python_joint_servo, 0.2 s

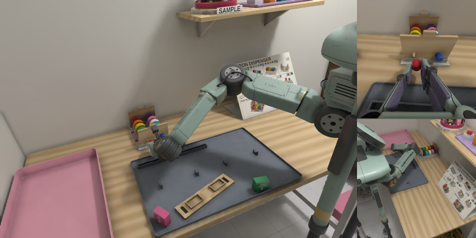R joints -26 104 -116 91 -129 95 123, 663 496 57, 87 -3 -49, -3 -100 1, 21. Torso joints 619. Base. Camera -145 722 668, 79 -35 -51, -44 -89 -7
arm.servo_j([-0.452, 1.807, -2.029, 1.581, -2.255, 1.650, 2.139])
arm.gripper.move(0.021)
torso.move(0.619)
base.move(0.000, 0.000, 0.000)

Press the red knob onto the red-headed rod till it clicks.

arm.servo_j([-0.502, 1.768, -2.080, 1.496, -2.309, 1.658, 2.156])
arm.gripper.move(0.010)
